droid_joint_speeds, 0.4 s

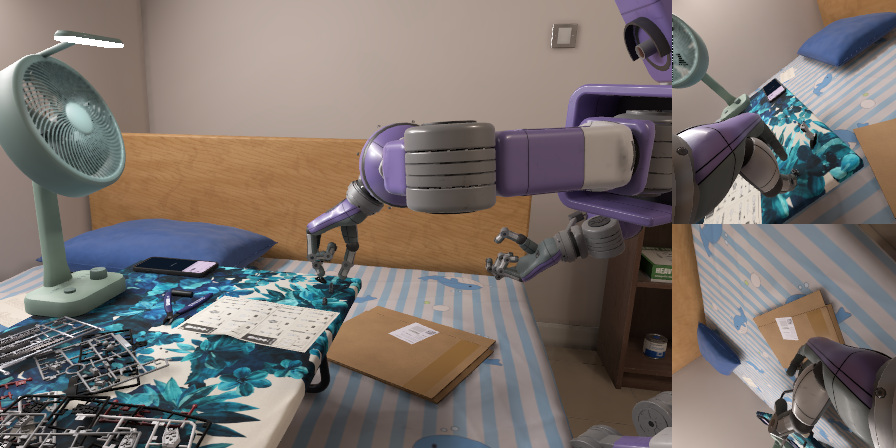R joints 117 34 -123 131 -23 -60 -88, 483 52 246, 63 73 25, 29 7 -95, 23, tips 17 21 107, 17 73 108, 6 43 74, -10 40 66. L joints -48 91 81 121 50 -75 80, 492 438 262, 0 0 -100, -74 -67 0, 13, tips 15 -27 124, 15 -66 125, 6 -43 75, -10 -40 66. Torso joints 188. Camera -267 903 563, 82 -51 -24, -53 -85 1

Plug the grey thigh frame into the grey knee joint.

[0.00, 0.00, 0.00, 0.00, 0.00, 0.00, 0.00, 0.76, 0.000, 0.000, 0.000, 0.000, 0.000, 0.000, 0.000, 0.000, 0.000, 0.000, 0.000, 0.000, -0.04, 0.03, -0.06, -0.02, -0.06, 0.04, 0.08, 0.92, 0.000, -0.013, -0.001, 0.000, 0.011, -0.001, 0.000, 0.000, -0.006, 0.000, 0.000, -0.004, 0.000]
